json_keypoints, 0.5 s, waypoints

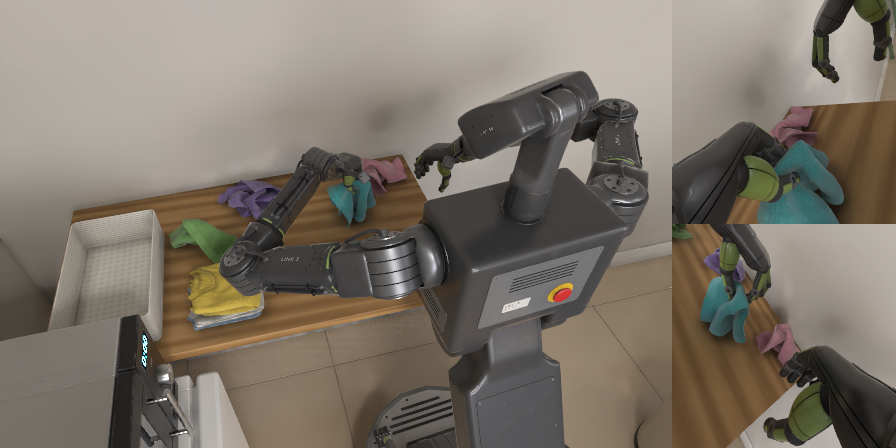R 447 -68 1019, 8 3 -100, 90 43 8, 57, tips 15 11 124, 21 83 126, 4 83 126, -12 83 122, -28 85 109. L 507 131 1008, 14 -14 -98, -70 68 -20, 5, tips 21 -36 125, 21 -58 126, 4 -54 125, -12 -78 122, -27 -83 109. Base. Camera -444 442 1863, 68 -19 -71, -29 -95 -3
{"right": {"points": [438.1, -71.8, 1138.5, 412.7, -84.6, 1015.7, 481.9, -51.6, 1022.1], "thumb": [14.9, 10.8, 124.4], "index": [21.4, 83.1, 125.6], "middle": [4.2, 82.5, 125.8], "ring": [-12.3, 83.0, 121.8], "little": [-27.9, 85.4, 109.0]}, "left": {"points": [490.2, 147.9, 1125.3, 498.7, 139.8, 1005.2, 516.3, 122.6, 1010.2], "thumb": [20.7, -36.1, 125.0], "index": [21.3, -58.1, 125.8], "middle": [4.2, -54.3, 125.0], "ring": [-12.5, -77.8, 121.5], "little": [-27.1, -83.2, 108.9]}, "base": [0.0, 0.0, 0.000]}

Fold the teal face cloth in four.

{"right": {"points": [438.5, -72.3, 1138.3, 413.1, -85.1, 1015.6, 482.3, -52.1, 1021.9], "thumb": [14.5, 10.1, 124.6], "index": [21.3, 83.1, 125.6], "middle": [4.0, 83.0, 126.0], "ring": [-13.0, 83.2, 121.9], "little": [-27.7, 85.2, 108.7]}, "left": {"points": [490.8, 147.8, 1124.8, 501.0, 138.1, 1005.2, 515.1, 124.3, 1009.2], "thumb": [17.3, -56.9, 116.4], "index": [20.4, -45.7, 121.3], "middle": [4.5, -48.9, 122.3], "ring": [-12.4, -77.4, 121.6], "little": [-27.0, -83.3, 108.9]}, "base": [-0.1, 0.0, 0.000]}
